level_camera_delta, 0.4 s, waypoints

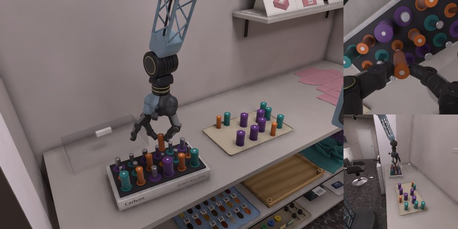R -68 557 778, -7 100 1, -97 -7 23, 19, tips 0 -22 176, 30 95 176, 0 21 178, -30 99 175. Camera 750, -3 52 86, 100 5 0

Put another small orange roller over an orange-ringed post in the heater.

R501525501500500502485t500511496i500500500m500484494r500500500
